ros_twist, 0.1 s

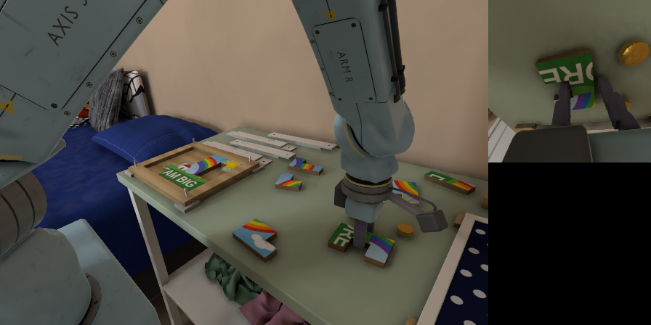R 483 -244 20, 0 0 -100, 99 11 0, 37. Base. Camera 119 -381 341, 60 67 -42, 71 -70 -10

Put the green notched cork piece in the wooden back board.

twist: {linear: {x: 0.005, y: -0.002, z: -0.002}, angular: {x: 0.00, y: 0.00, z: 0.00}}
gripper: {position: 0.023}
cmd_vel: {linear: {x: 0.000, y: 0.000}, angular: {z: 0.00}}
